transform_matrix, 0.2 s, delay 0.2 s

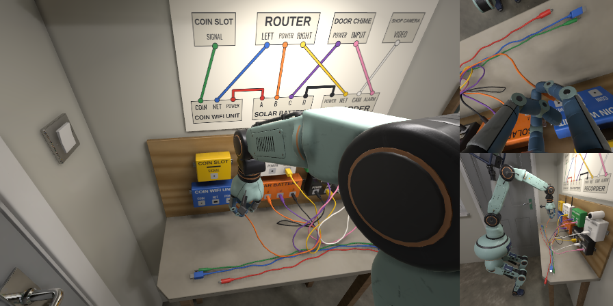R 482 98 923, 3 3 -100, 76 64 4, 13, tips 0 28 102, 6 4 145, -6 3 145. Base. Head -8 34. Camera 69 198 1428, 82 -11 -56, -13 -99 0
matrix: -0.644 0.765 0.028 0.482 0.765 0.643 0.030 0.098 0.004 0.041 -0.999 0.923; gripper: 0.013; thumb: 0.000 0.028 0.102; index: 0.006 0.004 0.145; middle: -0.006 0.003 0.145
base: 0.000 0.000 0.000
head: -0.132 0.595

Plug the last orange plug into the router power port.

matrix: -0.397 0.918 0.027 0.484 0.918 0.397 0.015 0.056 0.003 0.030 -1.000 0.957; gripper: 0.021; index: -0.013 0.002 0.133; middle: 0.013 0.001 0.133
head: -0.131 0.597
